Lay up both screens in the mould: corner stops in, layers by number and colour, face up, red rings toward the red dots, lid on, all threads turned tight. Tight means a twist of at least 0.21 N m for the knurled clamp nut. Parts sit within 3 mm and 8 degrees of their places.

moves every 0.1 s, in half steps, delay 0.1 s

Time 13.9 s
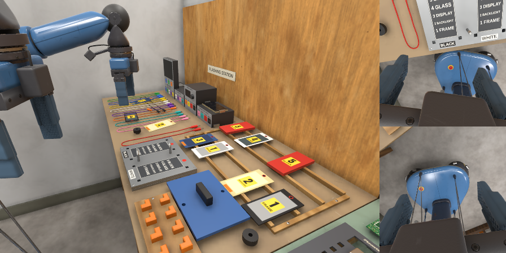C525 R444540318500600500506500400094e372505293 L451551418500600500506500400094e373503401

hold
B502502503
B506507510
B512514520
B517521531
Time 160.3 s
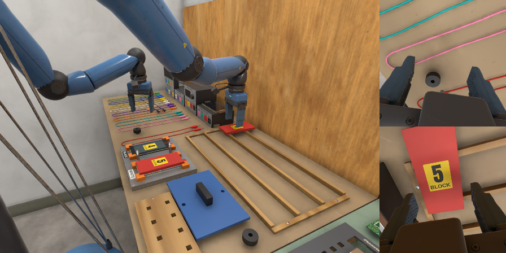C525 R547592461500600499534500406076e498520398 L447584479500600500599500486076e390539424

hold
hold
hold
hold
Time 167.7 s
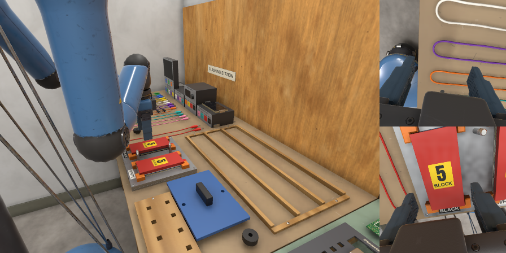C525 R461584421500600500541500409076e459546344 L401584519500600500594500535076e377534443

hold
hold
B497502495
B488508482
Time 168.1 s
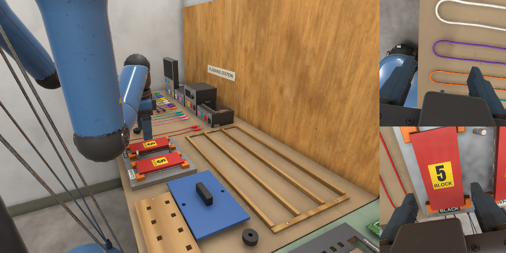C525 R461584421500600500541500409076e459546344 L401584519500600500594500535076e378534443

B477514467
B471518460
B473517464
B483511477
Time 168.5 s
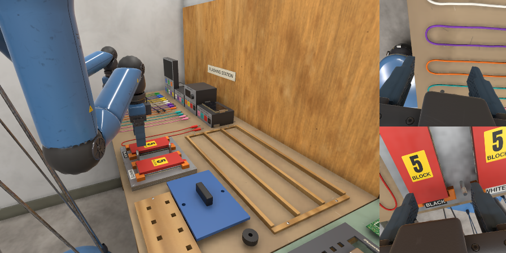C525 R457584409500600500532500405076e449546335 L407584513500600500597500526076e377534440

hold
hold
hold
hold
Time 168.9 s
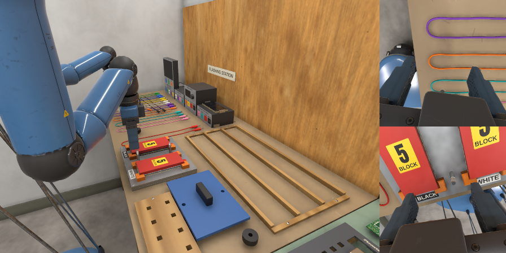C525 R454584406500600500529500404076e443546330 L407584511500600501597500523076e375534438

L495494496
hold
hold
hold
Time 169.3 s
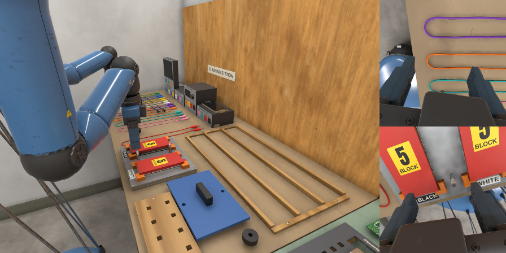C525 R455584406500600500529500404076e444546330 L408583511500600501597500523076e376534439

hold
R502500501
R504500495500504500460
R510500487500510500460
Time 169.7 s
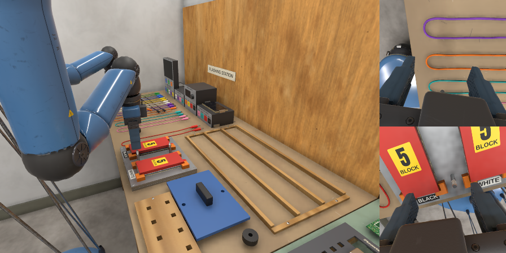C525 R456584407500600500529500404076e443546330 L408584511500600500597500523076e375534438

R525500473500520500460
R549502457500536500463
R566504442500550500500
R576504431500558500500
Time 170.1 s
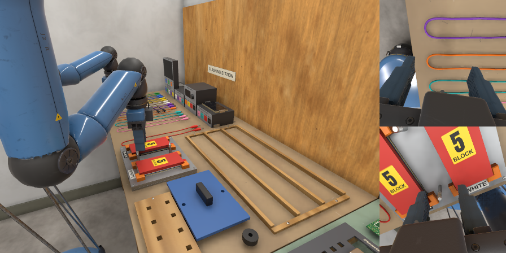C525 R464584399499600500508500400037e442546326 L408584511500600500597500523076e375534438

R581502426498562499500
R581502425499564497500
R582504423499564497500
R584504423498564499500
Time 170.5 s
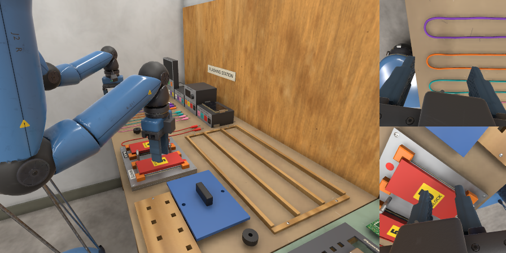C525 R481585383499600501461500408034e435545321 L408584511500600500597500523076e375534438

R585504426498564499500
R585504426498562499500
R579506430499558497500
R567508438499552497500
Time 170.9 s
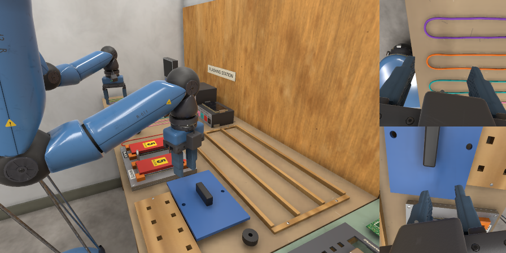C525 R499586367499600501423500436034e432545326 L408584511500600500597500523076e375534438

R551508451498540499500
R536510469498526499500
R520510482498516499500
R509504493
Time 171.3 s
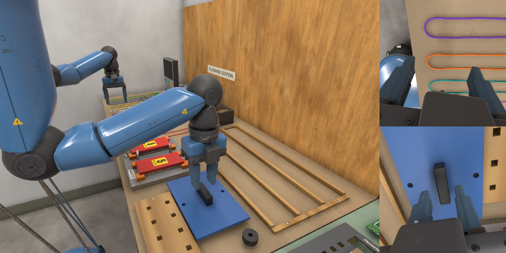C525 R509588358499600501409500458034e436546331 L408584511500600500597500523076e375534438

hold
hold
hold
R496508499
R493518497
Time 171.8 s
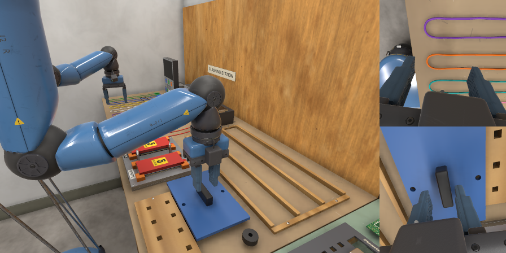C525 R510589357500600500408500460034e436546331 L408584511500600500597500523076e375534438

R494524498
R498526499
R500524500
R500520500
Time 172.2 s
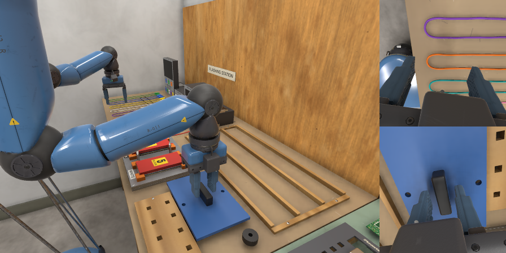C525 R509594357500600500408500460034e435546330 L408584511500600500597500523076e375534438

R500512500
hold
R500500500
R500500500500500500472
hold
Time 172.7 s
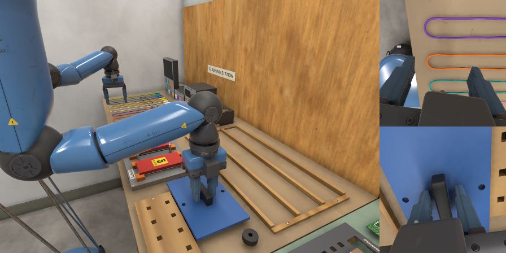C525 R509596357500600500408500460034e434546330 L408584511500600500597500523076e375534438

hold
hold
hold
hold
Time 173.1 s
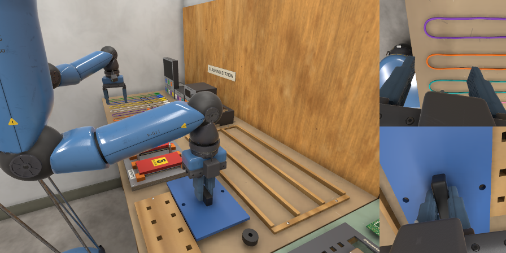C525 R509597357500600500409500460018e434546330 L408584511500600500597500523076e375534438

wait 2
R500492500
R497480503
R487460516
R473446537
R454448562
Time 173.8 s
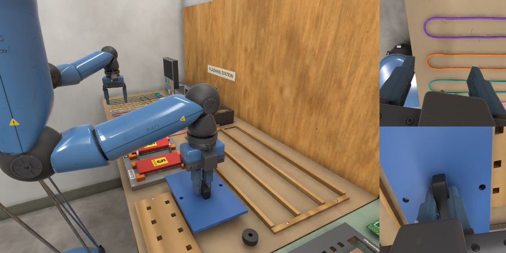C525 R508593359499600500408500460018e434546330 L408584511500600500597500523076e375534438

R439462579
R433478588
R433486590
R433490590
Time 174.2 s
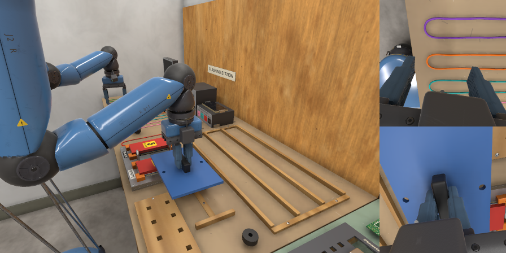C525 R494585377500600499408500460018e435546327 L408584511500600500597500523076e375534438

R433490590
R433492588
R437492585
R446494571
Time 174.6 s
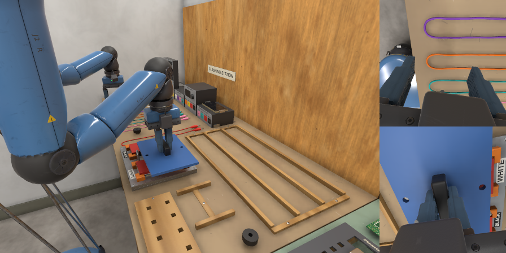C525 R479584396500600500408500460018e441546328 L408584511500600500597500523076e375534438

R459496555
R472500538
R481502527
R490502513
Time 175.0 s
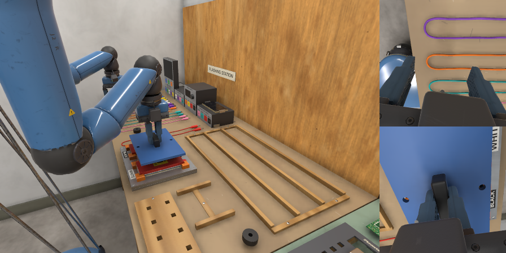C525 R471584407500600500408500460018e444546335 L408584511500600500597500523076e375534438

hold
R500496500
hold
hold
hold
R498496499
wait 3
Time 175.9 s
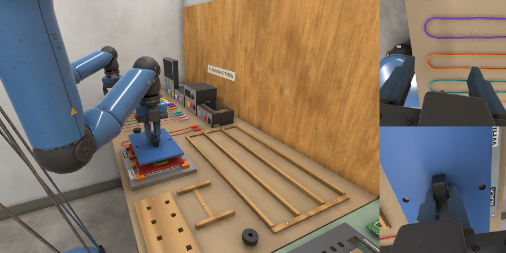C525 R470585409500600500408500460018e445546336 L408584511500600500597500523076e375534438

R499498497
R499502497
R499506497
R499508497
R499506497
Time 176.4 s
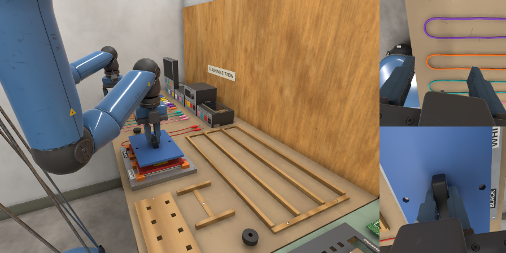C525 R470586408500600500408500460018e444546335 L408584511500600500597500523076e375534438

hold
hold
R500498500
R499504502
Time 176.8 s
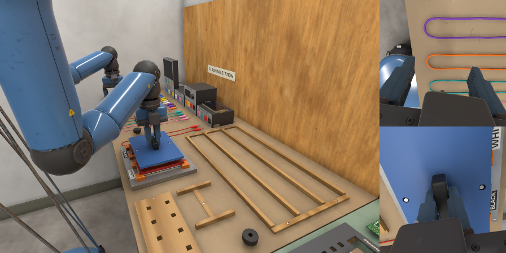C525 R470587408500600500408500460018e444546334 L408584511500600500597500523076e375534438

R499512502
R500514500
R499512497
R498506499
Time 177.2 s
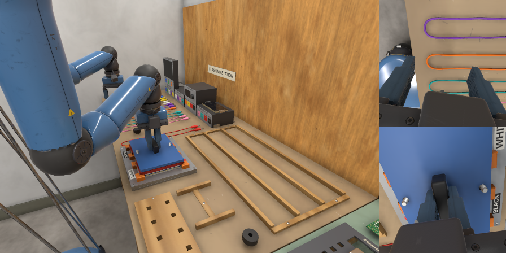C525 R470591408500600500408500460018e444547334 L408584511500600500597500523076e375534438

hold
hold
R500500500500498500516
hold
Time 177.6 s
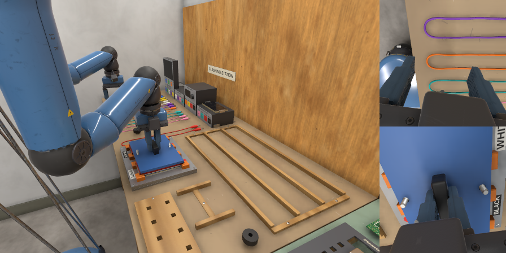C525 R470591408500600500409500460018e444546334 L408584511500600500597500523076e375534438

hold
hold
hold
hold
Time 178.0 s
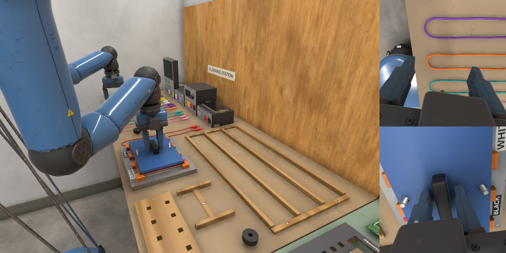C525 R470591408500600500409500459034e444546334 L408584511500600500597500523076e375534438

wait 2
R500490500
R500478500
R495456507500492500500
R490442520500480500514
